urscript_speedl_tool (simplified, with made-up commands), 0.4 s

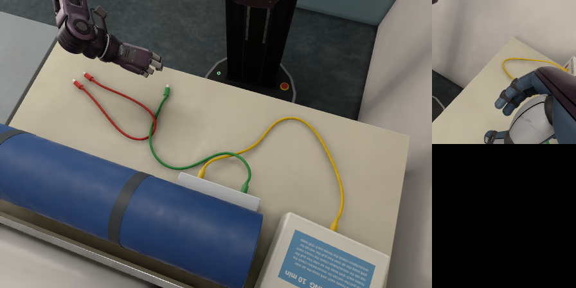R -210 693 452, 15 96 24, 95 -8 -30, 27, tips 13 20 105, 20 59 105, 5 59 105, -8 33 55, -18 33 50. Base. Camera 898, -5 95 31, 100 5 0

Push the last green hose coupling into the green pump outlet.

speedl(in_tool([-0.097, -0.016, 0.176, 0.01, -0.01, 0.00]), a=5)
rq_move(171)
set_thumb([0.000, 0.000, 0.000])
set_index([0.000, 0.000, 0.000])
set_middle([0.000, 0.000, 0.000])
set_ring([0.000, 0.000, 0.000])
set_little([0.000, 0.000, 0.000])
set_base([0.000, 0.000, 0.000])
